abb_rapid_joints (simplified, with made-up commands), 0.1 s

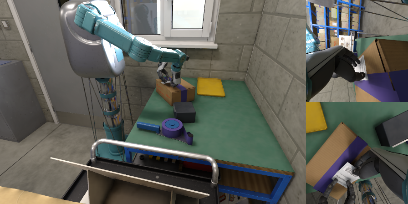R joints 63 24 -83 67 -94 68 -72, 474 -73 957, -28 77 -57, 20 -54 -82, 0, tips 13 42 123, 20 50 124, 4 52 125. L joints 26 12 -33 76 75 -68 -122, 442 -1 942, 45 -46 -77, 61 78 -11, 32, tips 15 -23 124, 21 -70 126, 4 -70 125. Torso joints 471. Base. Camera 334 -1145 1409, 0 87 -49, 100 -2 -3
T_ROB_R: MoveAbsJ [63.2,24.4,-83.5,67.0,-94.4,68.2,-71.6], v10, fine, tool0;
T_ROB_R: g_MoveTo 0.0;
T_ROB_R: Set_thumb [12.8,42.1,122.9];
T_ROB_R: Set_index [20.4,50.3,124.0];
T_ROB_R: Set_middle [4.1,52.0,124.8];
T_ROB_L: MoveAbsJ [26.1,11.6,-33.1,76.3,75.1,-68.1,-121.8], v10, fine, tool0;
T_ROB_L: g_MoveTo 31.9;
T_ROB_L: Set_thumb [15.1,-23.1,123.9];
T_ROB_L: Set_index [21.2,-70.1,125.5];
T_ROB_L: Set_middle [4.0,-69.8,125.0];
Set_torso [471.5];
Set_base [0.0,0.0,0.0];

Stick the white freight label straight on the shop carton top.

T_ROB_R: MoveAbsJ [63.1,24.3,-83.4,66.7,-94.3,68.2,-71.8], v20, fine, tool0;
T_ROB_R: Set_thumb [17.0,74.0,105.9];
T_ROB_R: Set_index [19.2,30.2,112.4];
T_ROB_R: Set_middle [4.7,38.0,116.8];
T_ROB_L: MoveAbsJ [27.1,12.8,-35.7,75.1,77.2,-65.9,-122.4], v150, fine, tool0;
T_ROB_L: g_MoveTo 32.0;
T_ROB_L: Set_thumb [15.3,-23.6,123.9];
T_ROB_L: Set_index [21.2,-70.3,125.2];
T_ROB_L: Set_middle [4.0,-69.1,124.9];
Set_base [0.0,-0.1,0.0];
